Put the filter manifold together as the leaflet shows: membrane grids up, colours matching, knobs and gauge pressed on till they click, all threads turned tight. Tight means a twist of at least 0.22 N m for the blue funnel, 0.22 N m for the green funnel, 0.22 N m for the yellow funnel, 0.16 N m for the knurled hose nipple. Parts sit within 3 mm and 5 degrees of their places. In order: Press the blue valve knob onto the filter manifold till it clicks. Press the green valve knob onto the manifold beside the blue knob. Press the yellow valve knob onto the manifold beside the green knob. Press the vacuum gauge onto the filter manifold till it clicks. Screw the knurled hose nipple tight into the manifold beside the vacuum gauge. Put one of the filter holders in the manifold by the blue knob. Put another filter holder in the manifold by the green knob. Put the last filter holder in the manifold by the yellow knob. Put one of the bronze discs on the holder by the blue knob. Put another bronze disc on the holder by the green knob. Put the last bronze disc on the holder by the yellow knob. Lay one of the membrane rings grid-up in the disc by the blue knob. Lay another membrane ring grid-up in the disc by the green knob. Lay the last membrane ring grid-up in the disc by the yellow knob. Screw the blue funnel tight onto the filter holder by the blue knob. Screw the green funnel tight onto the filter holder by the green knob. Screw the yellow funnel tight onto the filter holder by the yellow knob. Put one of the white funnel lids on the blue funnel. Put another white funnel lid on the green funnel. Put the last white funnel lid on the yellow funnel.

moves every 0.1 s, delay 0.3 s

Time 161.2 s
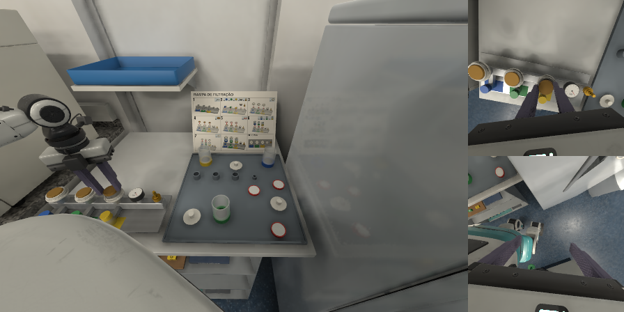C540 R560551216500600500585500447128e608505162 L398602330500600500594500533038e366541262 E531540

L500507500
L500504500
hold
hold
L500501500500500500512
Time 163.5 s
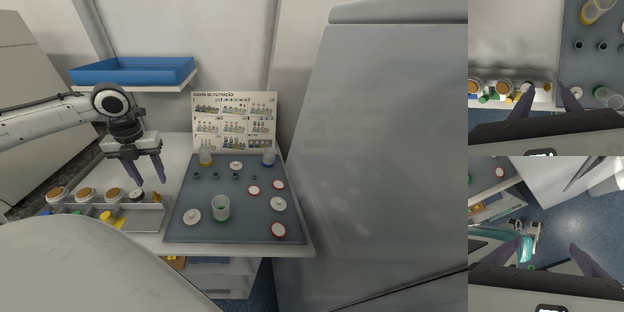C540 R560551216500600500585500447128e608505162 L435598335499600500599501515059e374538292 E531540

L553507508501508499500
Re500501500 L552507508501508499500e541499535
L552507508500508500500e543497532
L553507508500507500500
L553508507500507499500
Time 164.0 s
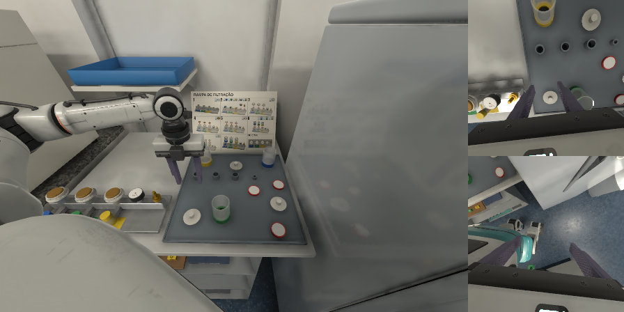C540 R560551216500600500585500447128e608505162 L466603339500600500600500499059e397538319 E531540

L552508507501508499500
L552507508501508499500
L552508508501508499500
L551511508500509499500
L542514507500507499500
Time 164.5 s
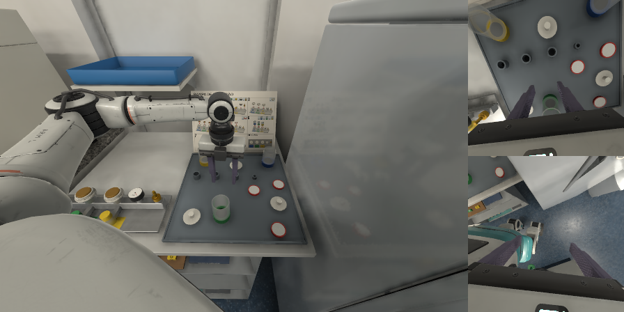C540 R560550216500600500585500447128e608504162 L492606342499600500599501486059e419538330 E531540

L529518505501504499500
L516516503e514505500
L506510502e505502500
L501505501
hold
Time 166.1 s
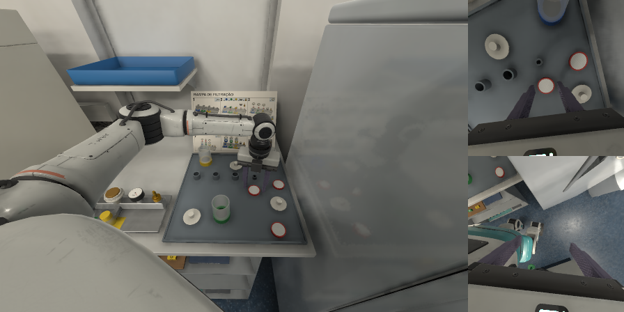C540 R560551216500600500585500447128e608505162 L518622346500600500597500474059e444546334 E531540

L500500500500500500460
L500500500500500500460
L500500500500500500460
hold
L499500500500500500460
L500500500500500500490
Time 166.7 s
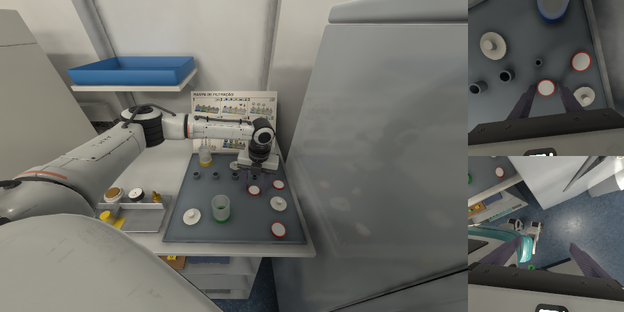C540 R560551216500600500585500447128e608505162 L518625346500600500597500474059e444547334 E531540

L500500500500500500490
L500500500500500500490
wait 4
L499486500
L497471500
L489460499e487480501
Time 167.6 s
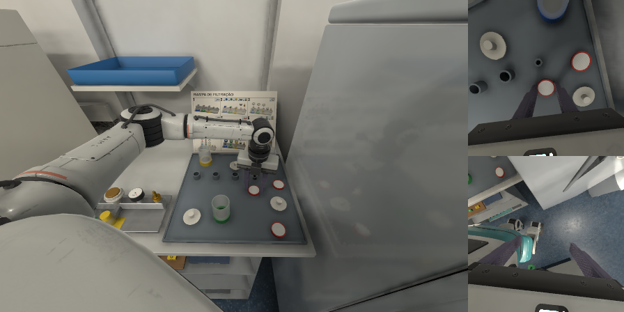C540 R560551216500600500585500447128e608505162 L518625346500600500596500474046e444547334 E531540

L478456498500499501500e478477500
L465461496499497501500e467481497
L456470495499496501500
L450479495499494500500
L447486494499493501500
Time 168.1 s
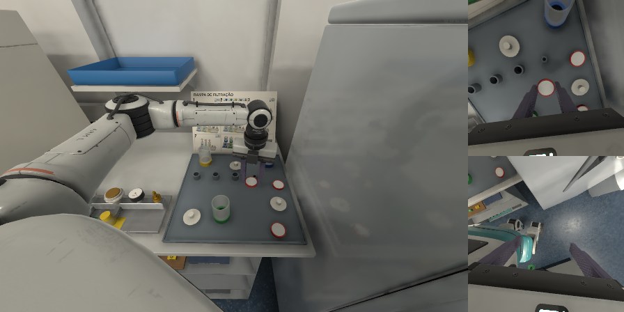C540 R560551216500600500585500447128e608505162 L511607345501600501597500475046e434538334 E531540

L445492495499493501500
L444496494499494501500
L444499494499494501500
L444500494500494501500
L445501494500494500500
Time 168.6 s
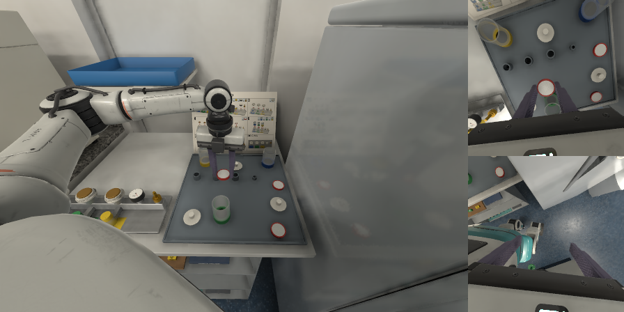C540 R560552216500600500585500447128e608505162 L486599343501600501599500485046e412536328 E531540

L445501495500494500500
L445500495499494501500
L445500494499494501500e468504459
L444500494500495501500e471506456
Re499501500 L444500494500495501500e476507456
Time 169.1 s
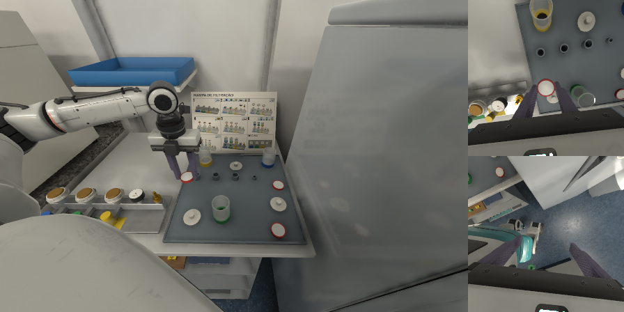C540 R560551216500600500585500447128e609505162 L453599340501600501600499497046e383538305 E531540

L445500495500494501500
L445501495500494501500
L445500494500494501500
L445500494500494501500e492505465
L444500495500494501500
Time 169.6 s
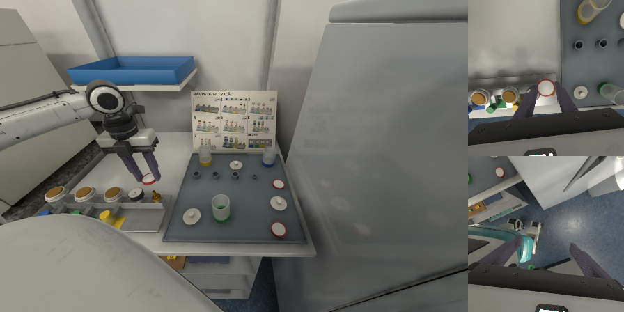C540 R560550216500600500585500447128e608504162 L422598337501600500600499508046e369539281 E531540

L445500495500494500500
L445500494500495500500
L445500494500495501500e499501481
L445500495500494501500e500503486
L445501495500494501500e500502490
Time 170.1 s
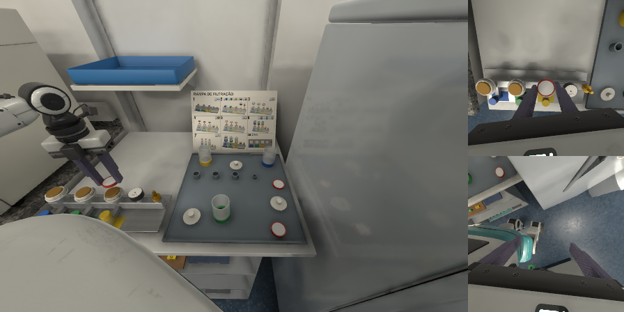C540 R560550216500600500585500447128e608504162 L395598335501600500598499518046e366541265 E531540

L445502495500494501500
L447502495500494501500
L457504496500495501500
L470508497500497502500
L485508499
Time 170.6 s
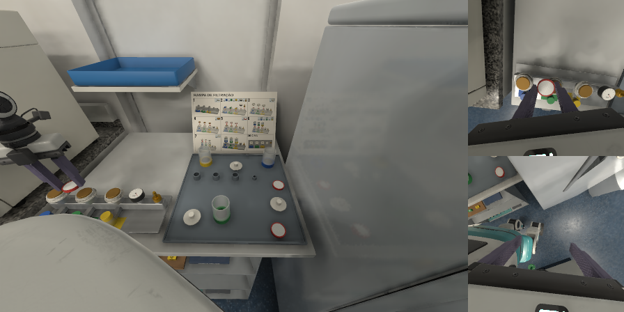C540 R560551216500600500585500447128e608505162 L362599332501600500596499529046e366542257 E531540

L495505500
hold
hold
hold
hold
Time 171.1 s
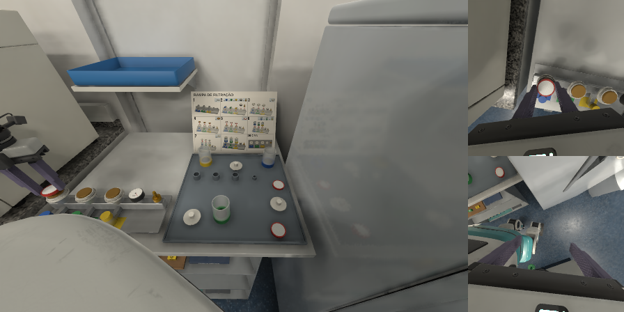C540 R560551216500600500585500447128e608505162 L351602330500600500595500533046e366542257 E531540

hold
L501503501
L501506501
L500508500
L500507500
L500504500
hold
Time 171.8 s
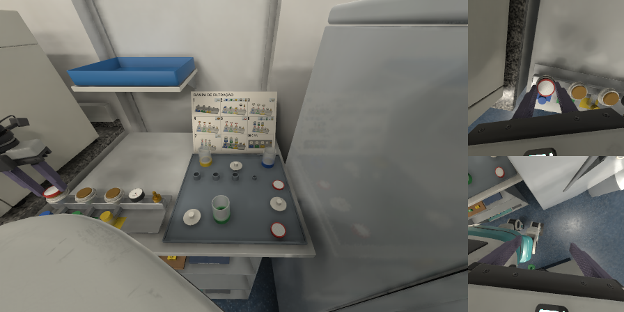C540 R560551216500600500585500447128e608505162 L351604331500600500595500533046e366542257 E531540

hold
hold
L500501500500500500512
hold
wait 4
L503493500
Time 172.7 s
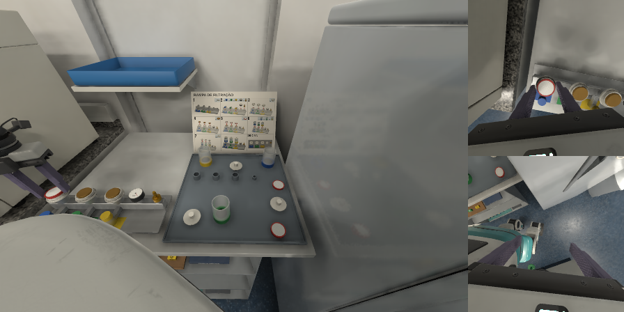C540 R560551216500600500585500447128e608505162 L351605331500600500595500533058e366542257 E531540

L508483499
L522480497500502500500e500500495
L539485495500505500500e500502494
L550492494500506500500e500502493
L554497493499506499500e500501495
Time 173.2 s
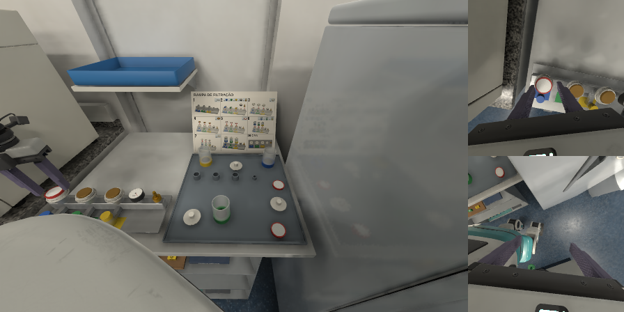C540 R560551216500600500585500447128e608505162 L356600330500600500595500532058e366541256 E531540

L556500493499507499500e500502499
L556501494500507499500e500502503
L556502494500506499500e500502509
L557502494499506499500e499501514
L557501494499507499500e500500521
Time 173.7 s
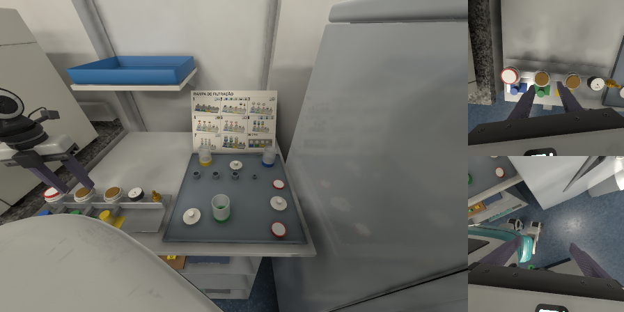C540 R560550216500600500585500447128e608505162 L381597327499600500598501521058e366542254 E531540

L556501494500507499500e501498524
L556502493500506499500e502498529
L556502493499506499500e504497537
L556501494499506499500e508497544
L556501494500506499500
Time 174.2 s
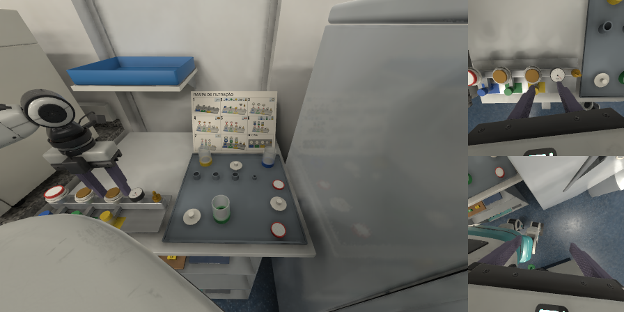C540 R560551216500600500585500447128e608505162 L411598323499600501600501509058e366542263 E531540

L556501494500507498500
L556501494499507498500
L556501494499506499500
L556501493500506499500
L556501493500507499500
